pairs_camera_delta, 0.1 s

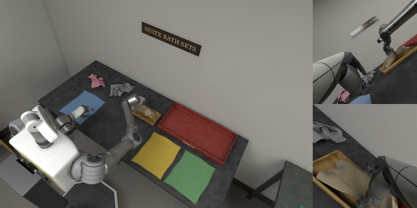R -146 21 1750, -6 64 76, 45 -66 59, 57, tips 11 2 134, 26 75 136, 7 76 136, -11 77 131. L -512 67 1600, 40 10 91, -53 84 14, 18, tips 15 -27 134, 16 -75 135, 7 -47 80, -11 -44 71. Base. Camera 1433, 6 -64 -77

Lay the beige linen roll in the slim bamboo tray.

R: position x=+6 y=-6 z=+9 rotation rx=+0.5 ry=+0.3 rz=-0.2 grip=-15 thumb thumb_x=+1 thumb_y=+20 thumb_z=+0 index index_x=-1 index_y=-9 index_z=-2 middle middle_x=+0 middle_y=-7 middle_z=-2 ring ring_x=+0 ring_y=-3 ring_z=-1 | L: position x=+0 y=+0 z=+0 grip=+1 thumb thumb_x=+0 thumb_y=+0 thumb_z=+0 index index_x=+0 index_y=+0 index_z=+0 middle middle_x=+0 middle_y=+0 middle_z=+0 ring ring_x=+0 ring_y=+0 ring_z=+0 | base forward=+0 left=+0 turn_left=+0.0
